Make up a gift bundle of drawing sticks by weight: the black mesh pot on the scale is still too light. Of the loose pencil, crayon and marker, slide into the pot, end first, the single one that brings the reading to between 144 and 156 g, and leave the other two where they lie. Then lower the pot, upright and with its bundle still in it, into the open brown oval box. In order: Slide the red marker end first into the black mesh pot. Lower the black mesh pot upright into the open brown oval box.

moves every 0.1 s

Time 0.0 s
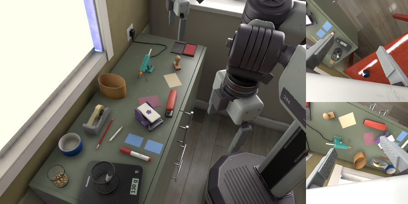C549 R524635466500600500527500404104e585565476 L543619335500600500527500404104e605561337

R502499499500500500496 L502500499
R504504501499500501500
R507513504498499502495e507505516
R510521506495497503500e513512531
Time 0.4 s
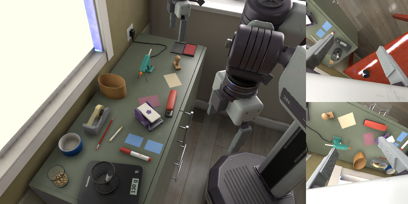C549 R525639468499600498528498404097e587566480 L543619335500600500527500404104e605561337

R511524505491495506496e518521544
R509524501487493509500e521528550
R506522498485492510496
R503519495485492510500
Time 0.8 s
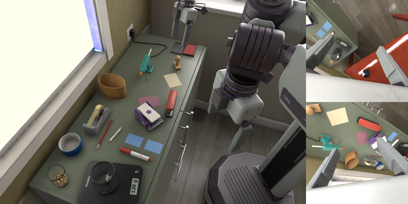C549 R528649468487597478539484409089e596577501 L543619335500600500527500404104e605561337

R501518493485492510497
R500517492486491510500
R500517491486491510496
R499516489485492510500
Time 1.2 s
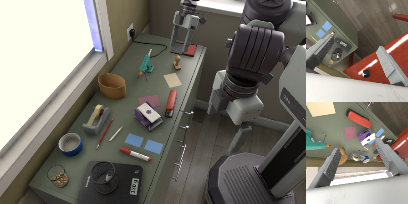C549 R528657465478587455553472420082e602597517 L543619335500600500527500404104e605561337

R497516488485492509496
R495517485486492509500
R493516482486491510496
R491515479486491509500e481575498
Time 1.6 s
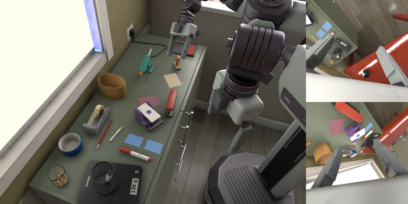C549 R524664458474571434568465435073e600626523 L543619335500600500527500404104e605561337

R490515476485491509497e487556496
R490516476486491509500e495533497 L502500499
R489512474486491509496e495521496
R486511471486490509500e487522491
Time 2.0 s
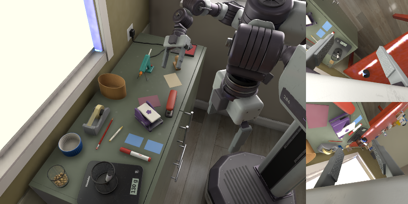C549 R519671447477552418580462454066e596644521 L543619335500600500527500404104e606561337

R483512467486489509496e477529484
R480512463487488509500
R478513458489487509497
R477513454492487510500
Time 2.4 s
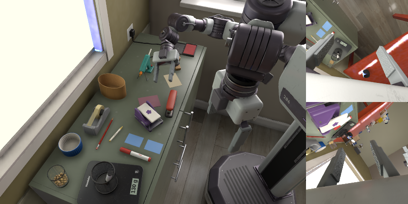C549 R510677431488533406591467477059e582657512 L543619335500600500527500404104e605561337

R478513452496487511496
R479512453500486512500
R481512456504487512496e453484458
R483512461508488513500e459476460
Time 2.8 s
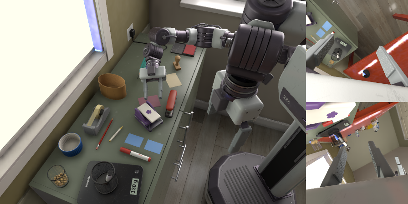C549 R500683411502533406599483496050e562657493 L543619335500600500527500404104e606560337

R485512465510489513496e465474460
R488511469511490513500
R490511473511490513497
R492510476512490513500
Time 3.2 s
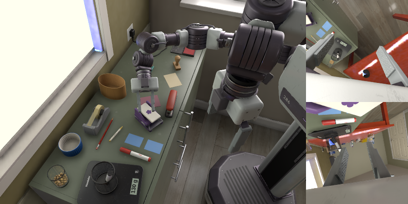C549 R494688398509548413599502512043e550647477 L543619335500600500527500404104e606560337

R493509478512490512496
R495509480512491512500
R496509481512491512496
R497509483513491512500
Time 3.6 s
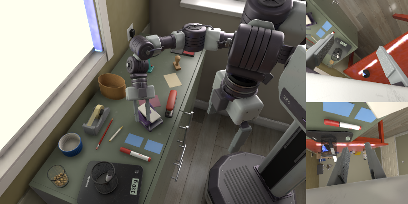C549 R491692390511564424595516528035e544638463 L543619335500600500527500404104e606560337

R497508484513490512497
R498508485513490512500
R498507486512490511500
R499507487513490510500
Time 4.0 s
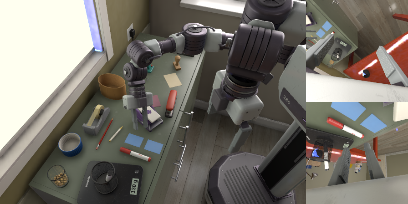C549 R489696384510579439585525546032e541632451 L543619335500600500527500404104e606560337

R500507487513490510500
R501507488513490510500
R501507490513490510500
R501507490513489510500
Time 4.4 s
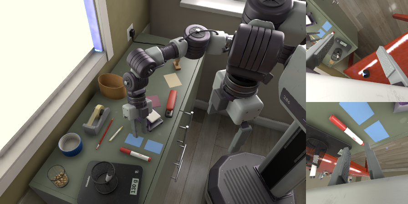C549 R489700379505590457573526563032e540627438 L543619335500600500527500404104e606560337

R501506491514489509500
R502506491514489509500
R503506491514489509500
R504507492514489508500
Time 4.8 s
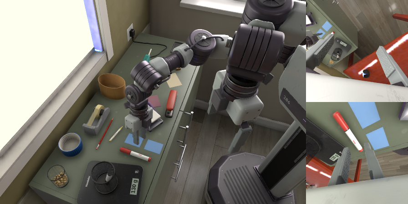C549 R489703375498597476558520579032e542623425 L543619335500600500527500404104e606560337

R504507492514489508500
R506507490514489507500
R508508489514489506500
R510509488513491506500
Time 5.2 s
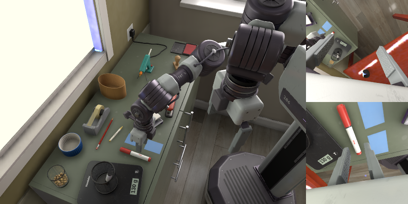C549 R490706371491600496542508590032e546623409 L543619335500600500527500404104e606560337

R512510489511492505500
R513510490508495503500
R512508492504497502500
R509505495502499501500
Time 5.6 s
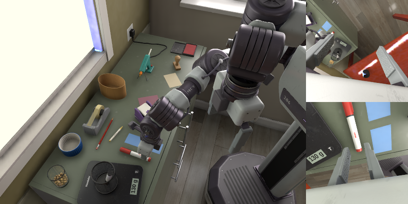C549 R494710366486599505536500593032e549625401 L543619334500600500527500404104e606560337

hold
hold
R503499502
hold
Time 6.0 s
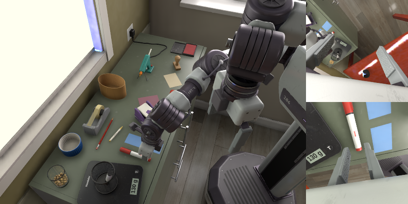C549 R495711366487599506536500593032e550625400 L543619334500600500527500404104e606560337

R502501502
R502507502
R503514501
R502516502
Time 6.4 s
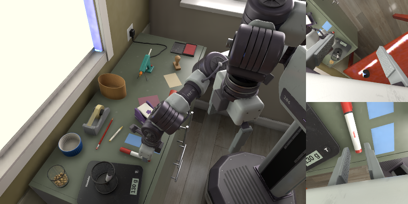C549 R495714366487599505536500593032e549627400 L543619334500600500527500404104e606560337

R501515502
R501512501
R502509501
R502505502
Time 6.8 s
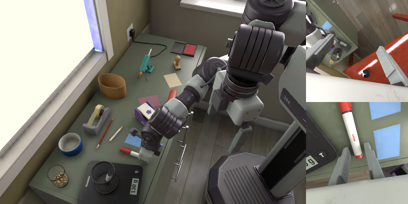C549 R495720366487599505536500593032e550632399 L543619334500600500527500404104e606560337

hold
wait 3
R503498501
R504498502
R505498503499500500500
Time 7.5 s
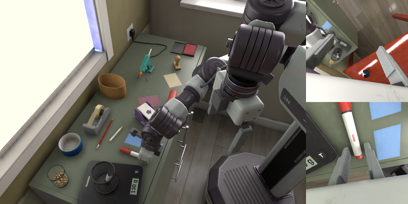C549 R495720366486599505536500593032e550632400 L543619334500600500527500404104e606560337

hold
hold
hold
R502499500500500500468
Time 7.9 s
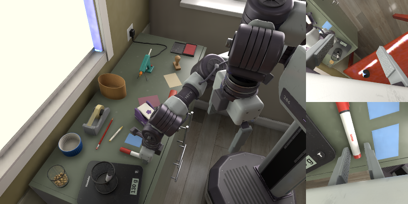C549 R495720367487599505536501593032e549631402 L543619335500600500527500404104e606560337

R501501500
R500502500
R501501500501499500500
hold
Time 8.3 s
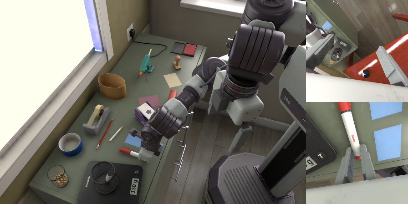C549 R495721366487599505535500594016e550632399 L543619335500600500527500404104e606560337

R502499501500500500500
hold
hold
hold
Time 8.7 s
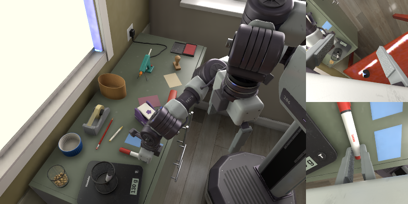C549 R494721366487599505535500594015e550633399 L543619334500600500527500404104e606560337

R502490501
R502480500498502499500
R501473499494505497500
R501473498491508496500
